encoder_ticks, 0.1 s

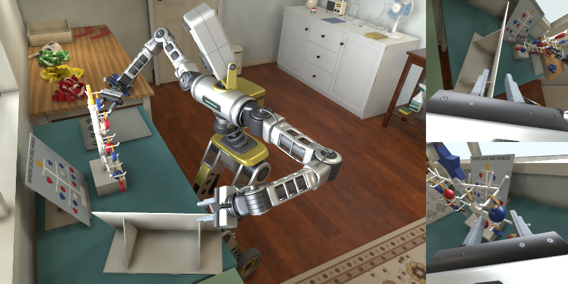R joints 19 118 -59 108 -142 -33 52, 404 -458 260, 81 41 -42, 45 -89 1, 56. L joints 82 89 -79 95 -42 68 152, 433 357 299, 33 -72 -61, -54 -67 51, 36. Torso joints 378. Base. Camera 833 878 1026, -52 -62 -58, -78 63 2
2269,3389,1376,3280,430,1673,2634,56,2982,3057,1147,3130,1565,2823,3773,36,378,0,0,2048

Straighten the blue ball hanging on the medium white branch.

2248,3352,1416,3274,424,1712,2636,56,2982,3057,1147,3130,1566,2823,3773,36,378,0,0,2048
